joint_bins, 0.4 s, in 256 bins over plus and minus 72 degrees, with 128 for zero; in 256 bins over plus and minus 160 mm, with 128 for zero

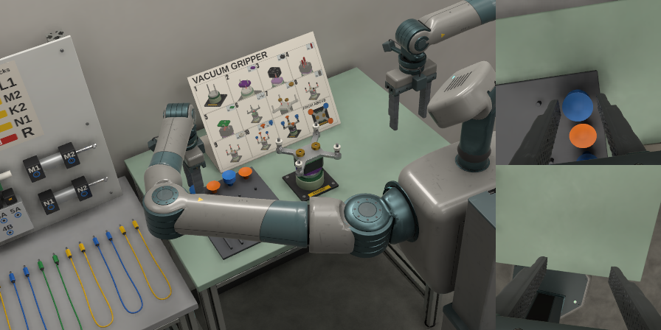R joints 117 32 -96 124 -66 85 -95, 446 -100 178, 0 0 -100, 9 -100 0, 84. L joints 99 64 -98 92 94 -90 -57, 602 485 50, 0 0 -100, 100 10 0, 50. Torso joints 618. Base. Camera -773 725 1355, 71 -21 -67, -37 -92 -11

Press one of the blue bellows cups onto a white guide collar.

128 128 128 128 128 128 128 167 128 128 128 128 128 128 128 20 128 128 128 128
